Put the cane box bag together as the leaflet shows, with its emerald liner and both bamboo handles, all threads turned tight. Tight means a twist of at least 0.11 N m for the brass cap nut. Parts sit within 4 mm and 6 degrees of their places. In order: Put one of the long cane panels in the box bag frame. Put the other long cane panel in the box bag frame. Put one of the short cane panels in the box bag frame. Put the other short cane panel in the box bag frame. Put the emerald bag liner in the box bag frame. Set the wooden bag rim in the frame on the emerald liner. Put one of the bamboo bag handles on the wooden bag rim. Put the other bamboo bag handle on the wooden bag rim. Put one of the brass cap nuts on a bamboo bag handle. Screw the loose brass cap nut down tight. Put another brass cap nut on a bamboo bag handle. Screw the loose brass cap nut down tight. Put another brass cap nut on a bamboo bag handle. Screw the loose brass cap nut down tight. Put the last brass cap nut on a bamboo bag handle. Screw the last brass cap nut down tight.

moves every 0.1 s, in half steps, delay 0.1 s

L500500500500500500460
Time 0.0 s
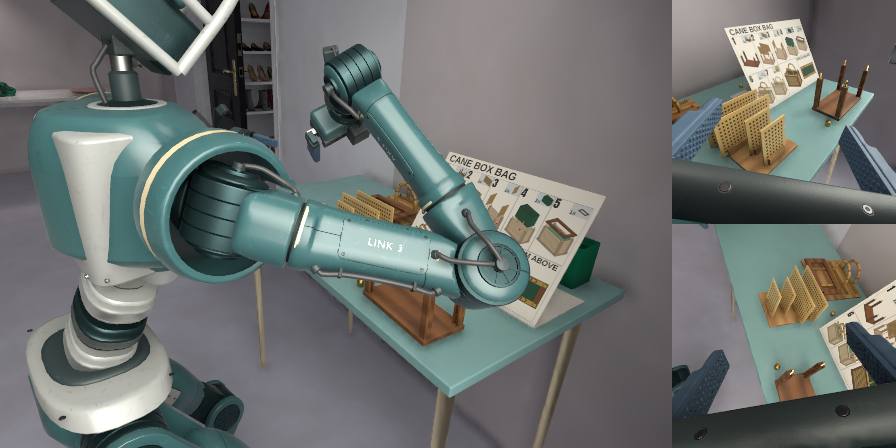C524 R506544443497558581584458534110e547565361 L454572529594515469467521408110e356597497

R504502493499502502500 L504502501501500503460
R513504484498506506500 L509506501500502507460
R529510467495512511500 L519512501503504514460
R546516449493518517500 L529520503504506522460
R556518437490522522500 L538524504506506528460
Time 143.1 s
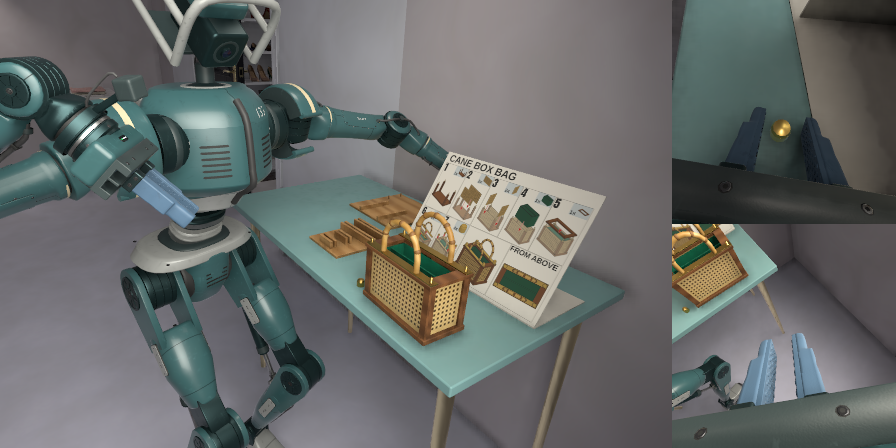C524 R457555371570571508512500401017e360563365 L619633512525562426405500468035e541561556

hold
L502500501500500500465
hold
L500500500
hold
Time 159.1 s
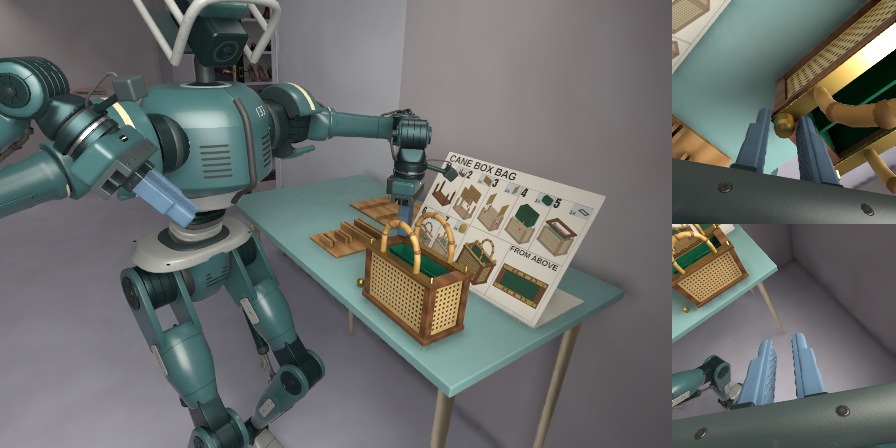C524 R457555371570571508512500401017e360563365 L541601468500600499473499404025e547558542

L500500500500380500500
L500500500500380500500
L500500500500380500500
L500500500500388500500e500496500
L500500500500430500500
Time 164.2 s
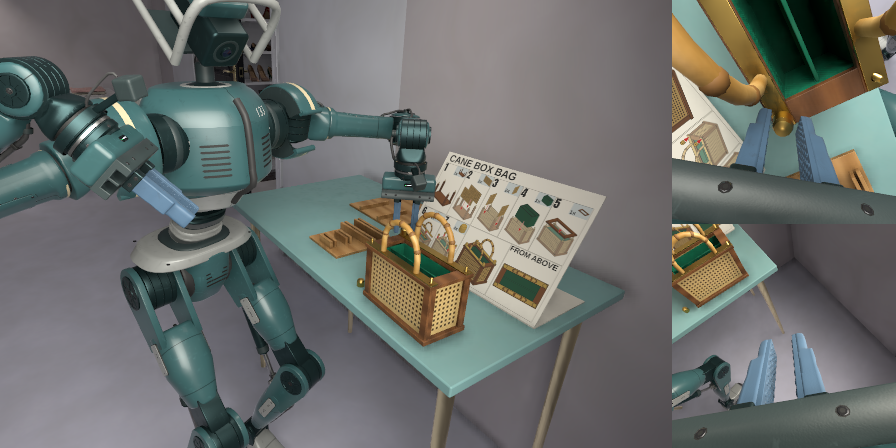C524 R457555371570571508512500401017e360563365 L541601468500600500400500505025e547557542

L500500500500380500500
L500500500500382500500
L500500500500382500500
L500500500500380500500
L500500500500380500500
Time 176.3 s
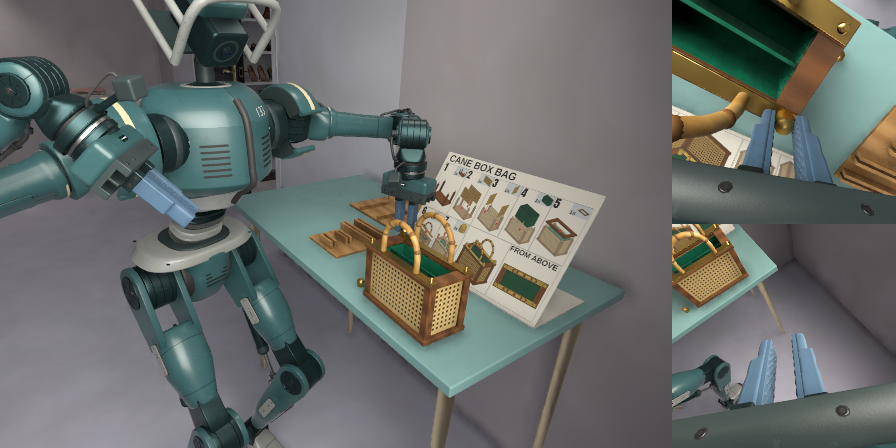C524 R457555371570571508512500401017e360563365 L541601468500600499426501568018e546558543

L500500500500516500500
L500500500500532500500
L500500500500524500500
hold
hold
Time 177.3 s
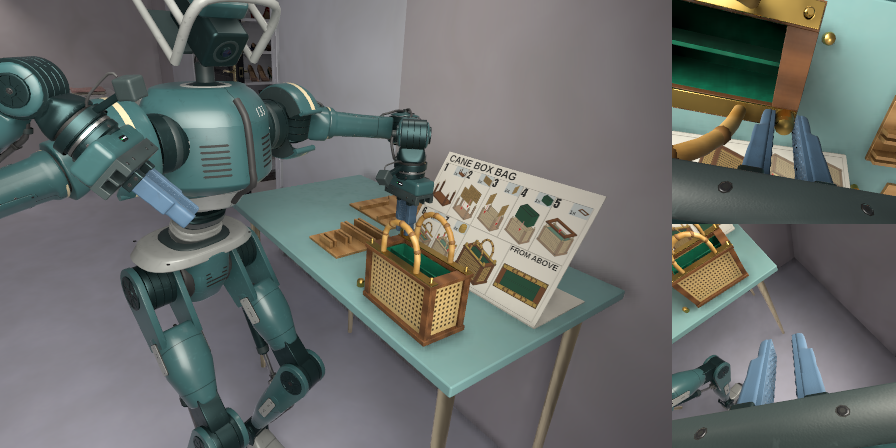C524 R457555371570571508512500401017e360563365 L541601468500600499451501587018e546558543

L500500500500500500510
L500500500500500500505
hold
hold
hold
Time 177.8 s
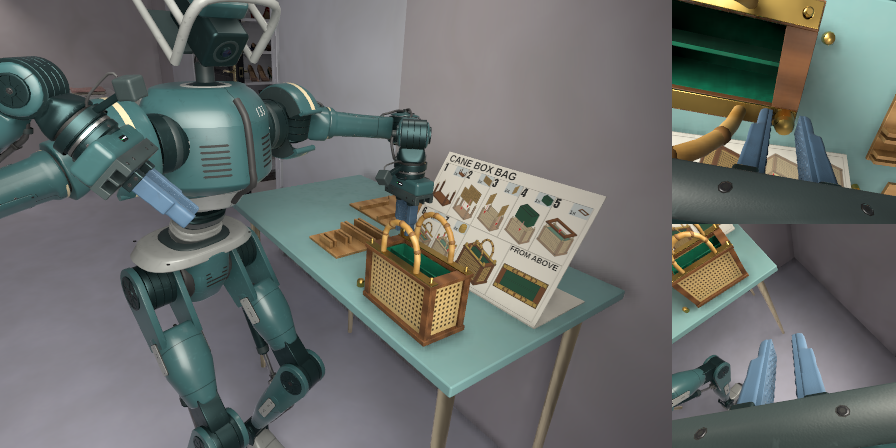C524 R457555371570571508512500401017e360563365 L541601468500600499451501587023e546558543

hold
L500500500500454500500
L500500500500406500500e501494503
L500500500500390500500
L500500500500388500500
L500500500500388500500
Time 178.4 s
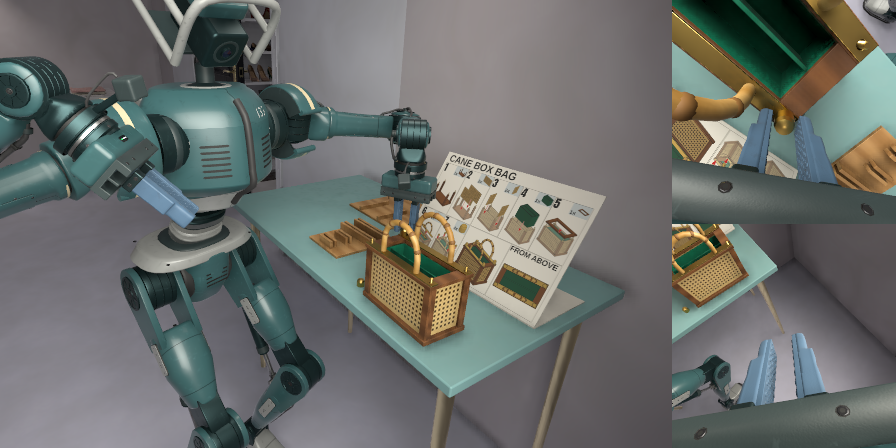C524 R457555371570571508512500401017e360563365 L541601468501600499408501540023e547557543

L500500500500396500477
L500500500500434500500
hold
L500500500
L500500500500506500500
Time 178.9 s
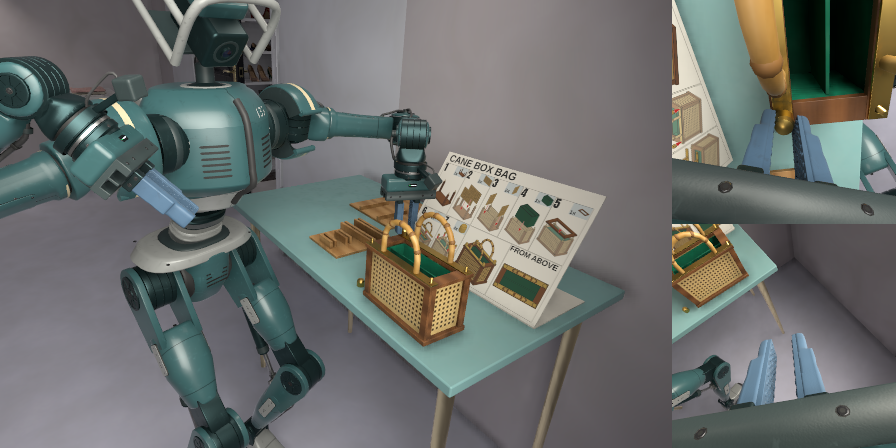C524 R457555371570571508512500401017e360563365 L541601468501600499402500480018e547558543

L500500500500534500500
L500500500500566500500
L500500500500582500500
L500500500500578500500
L500500500500548500500
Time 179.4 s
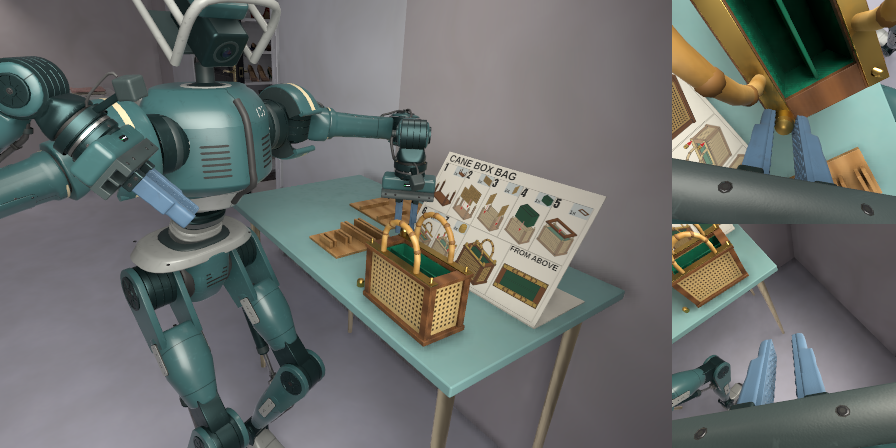C524 R457555371570571508512500401017e360563365 L541601468500600499404501528018e547558543

L500500500500518500500
hold
hold
L500500500500512500500
L500500500500526500500e500494500
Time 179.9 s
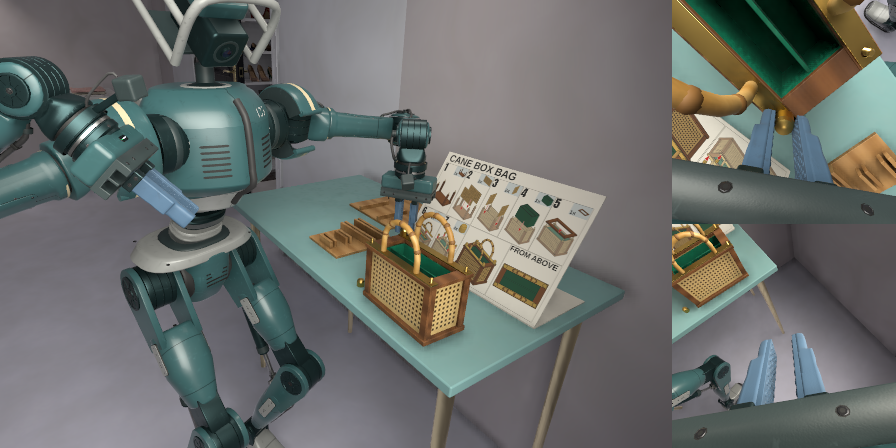C524 R457555371570571508512500401017e360563365 L541601468500600499410501543018e547558543

L500500500500532500500
L500500500500532500500
L500500500500532500500
L500500500500534500500
L500500500500534500500
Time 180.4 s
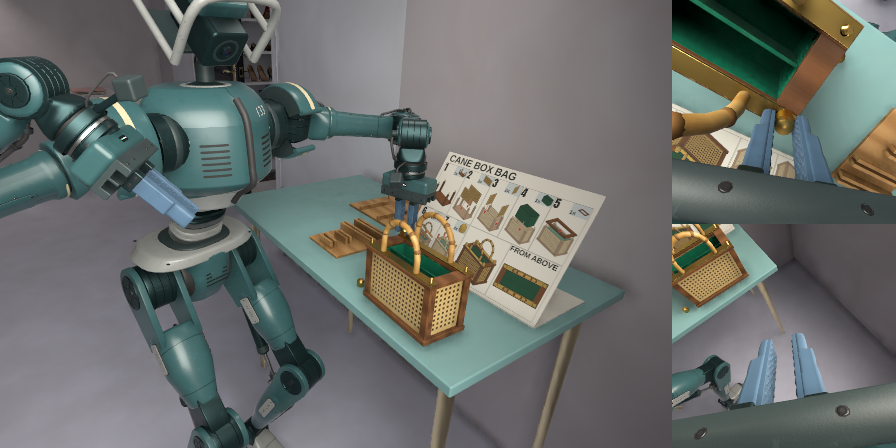C524 R457555371570571508512500401017e360563365 L541601468500600499426501567018e546558543

L500500500500532500500
L500500500500532500500
L500500500500532500500
L500500500500524500500
L500500500500516500500
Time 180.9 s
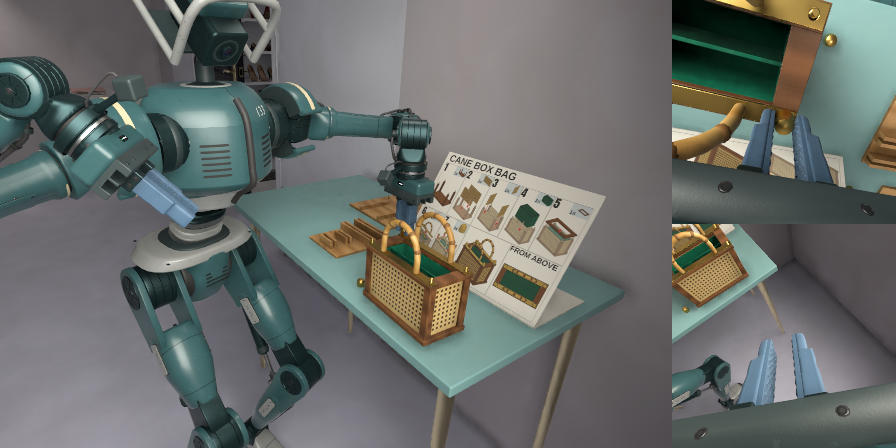C524 R457555371570571508512500401017e360563365 L541601468500600499449501586019e546558543

L500500500500512500500
L500500500500510500500
L500500500500510500500
L500500500500512500500
L500500500500520500500
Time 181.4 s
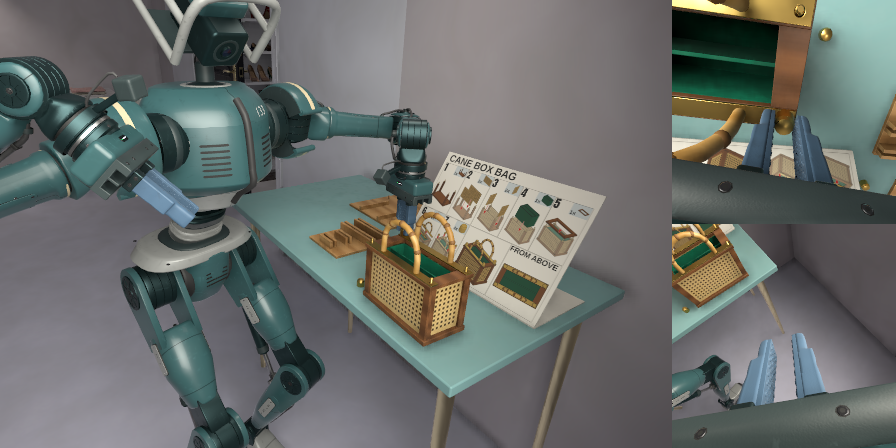C524 R457555371570571508512500401017e360563365 L541601468500600499458501591018e546558543

L500500500500528500500
L500500500500532500500
L500500500500534500500
L500500500500532500500
L500500500500532500500
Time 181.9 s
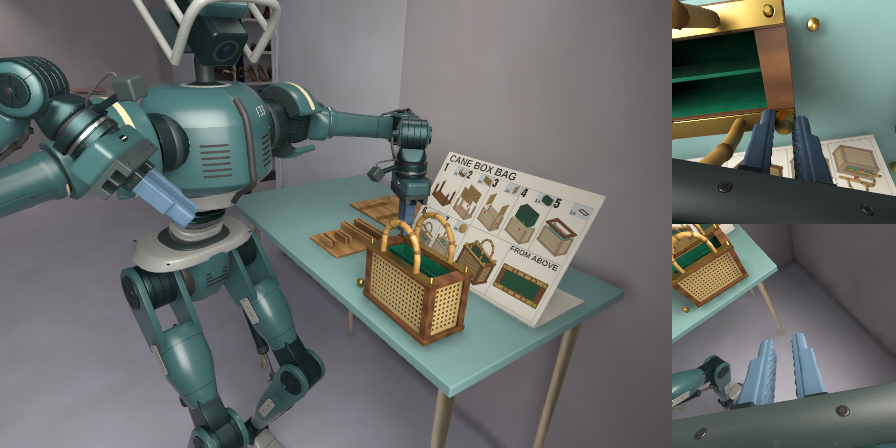C524 R457555371570571508512500401017e360563365 L541601468500600499484501599018e546558543

L500500500500532500500
L500500500500532500500
L500500500500500500500
hold
hold
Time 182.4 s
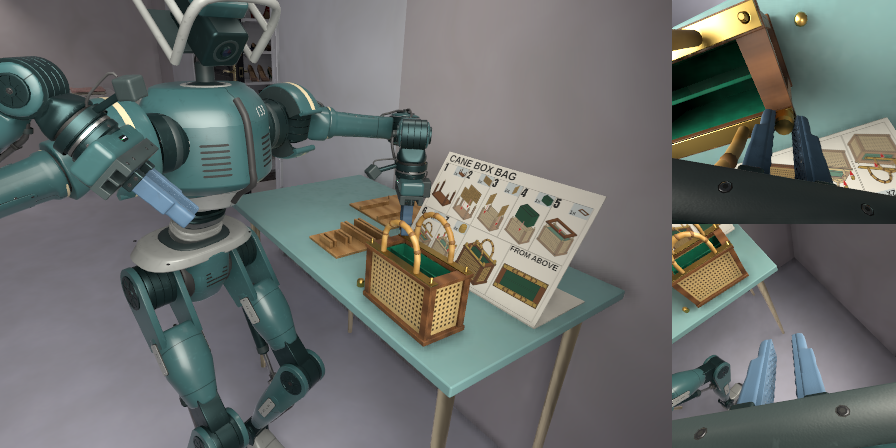C524 R457555371570571508512500401017e360563365 L541601468500600499499501600018e546558543

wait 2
L500500500500504500500
L500500500500526500500
L500500500500548500500
L500500500500538500500
hold
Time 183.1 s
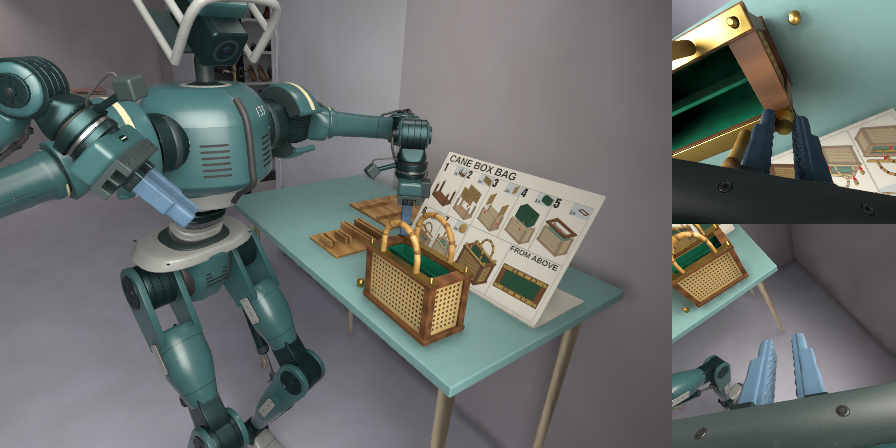C524 R457555371570571508512500401017e360563365 L541601468500600499517501599018e546558543

hold
L500500500500514500500
L500500500500526500500
L500500500500520500500
hold
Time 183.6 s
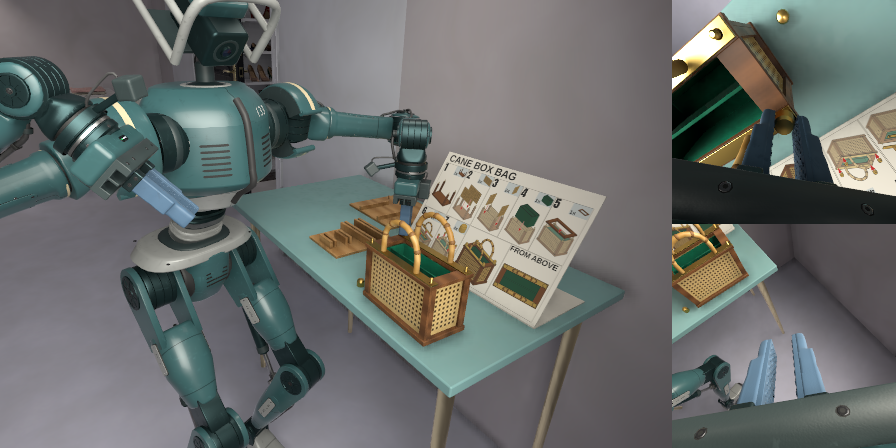C524 R457555371570571508512500401017e360563365 L541601468500600499532501595019e546558543

hold
L500500500500512500500
L500500500500522500500
L500500500500516500500
hold
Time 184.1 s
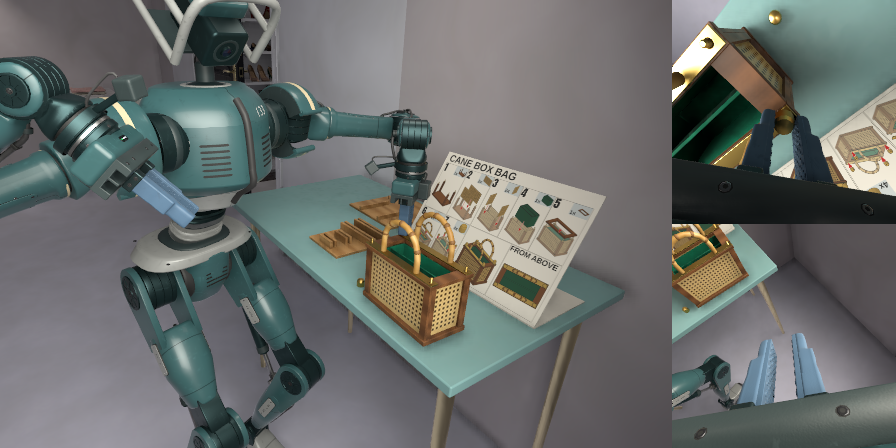C524 R457555371570571508512500401017e360563365 L541601468500600499542501591019e546558543

hold
L500500500500512500500
L500500500500522500500
L500500500500516500500
L500500500500506500500
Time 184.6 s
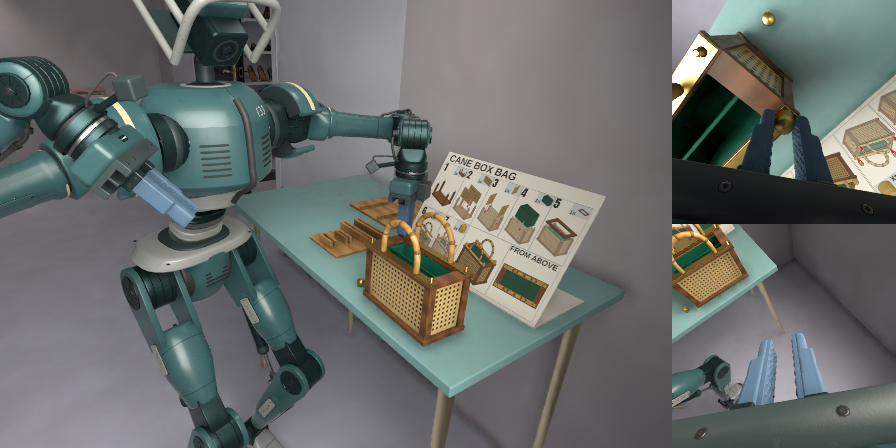C524 R457555371570571508512500401017e360563365 L541601468500600499551501586018e546558543

hold
hold
L500500500500512500500
L500500500500522500500
L500500500500516500500
